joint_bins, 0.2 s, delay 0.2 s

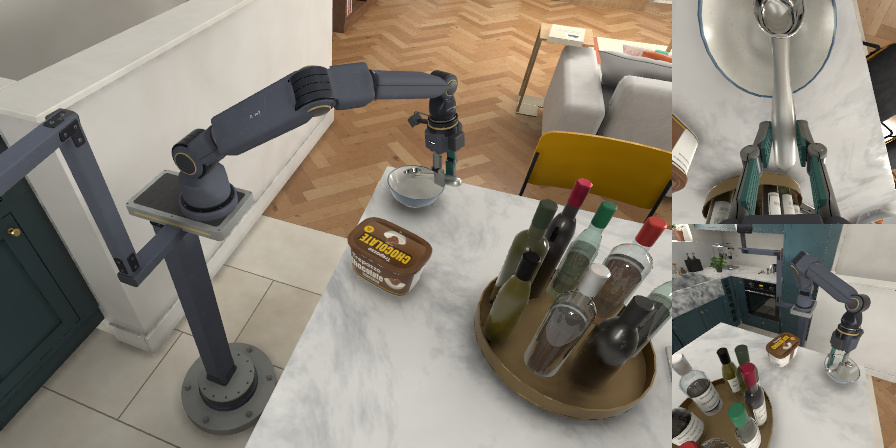R joints 2 53 57 73 127 -67 -91, 613 248 130, 21 4 -98, 51 85 14, 27. Camera 657 -635 746, -25 69 -68, 94 35 2

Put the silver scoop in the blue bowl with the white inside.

128 128 128 128 128 128 128 0
